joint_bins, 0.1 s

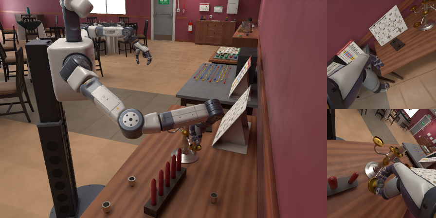R joints 50 42 -30 61 87 -100 -88, 574 -356 182, 0 0 -100, -9 100 0, 22, tips 16 26 125, 24 63 125, 6 62 124, -10 43 56, -22 42 51. L joints 39 104 -32 120 106 -54 -4, 429 400 373, 0 0 -100, -91 42 0, 55, tips 15 -12 125, 24 -82 125, 6 -82 126, -10 -40 66, -21 -39 59. Torso joints 720. Base. Camera 223 -1291 769, 19 90 -40, 98 -20 2

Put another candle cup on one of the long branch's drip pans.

128 128 128 128 128 128 128 18 128 128 128 128 128 128 128 128 128 128 128 128 128 128 128 128 128 128 128 128 128 128 147 128 128 128 128 128 128 128 128 128 128 128 128 128 128 128 128 128 128 128
